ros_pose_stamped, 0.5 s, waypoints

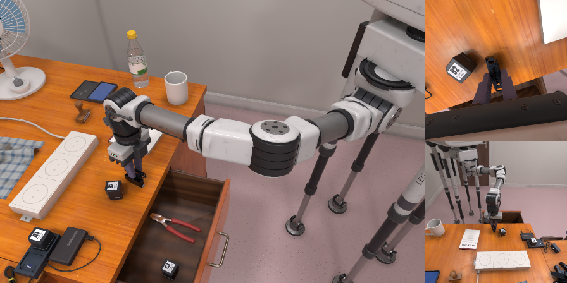R 807 -256 797, 6 4 -100, -85 -53 -7, 19. Camera 887 336 1486, -34 -61 -72, -87 49 -1
pose: {position: {x: 0.8066, y: -0.2564, z: 0.7972}, orientation: {x: -0.873, y: 0.486, z: -0.018, w: 0.033}}
gripper: {position: 0.0190}

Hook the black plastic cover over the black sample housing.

pose: {position: {x: 0.8143, y: -0.2550, z: 0.7918}, orientation: {x: -0.873, y: 0.487, z: -0.018, w: 0.033}}
gripper: {position: 0.0000}
